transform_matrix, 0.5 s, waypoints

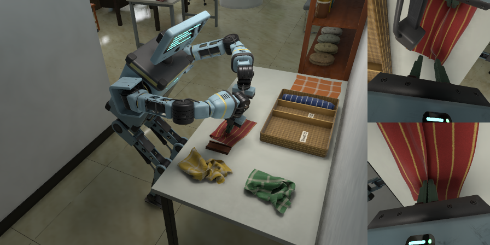R 530 -64 825, -28 0 -96, 96 -10 -28, 2. L 557 72 898, 0 0 -100, -100 1 0, 30. Base. Camera 960 -1243 1825, -41 69 -60, 88 47 -7
right matrix: 0.098 0.956 -0.276 0.530 0.995 -0.101 0.005 -0.064 -0.024 -0.275 -0.961 0.825; gripper: 0.002
left matrix: -0.005 -1.000 0.003 0.557 -1.000 0.005 -0.004 0.072 0.004 -0.003 -1.000 0.898; gripper: 0.030
base: 0.000 0.000 0.000

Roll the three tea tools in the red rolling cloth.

right matrix: 0.107 0.956 -0.272 0.535 0.994 -0.109 0.007 -0.065 -0.023 -0.271 -0.962 0.832; gripper: 0.024
left matrix: -0.041 -0.999 0.003 0.571 -0.999 0.041 0.000 0.069 0.000 -0.003 -1.000 0.890
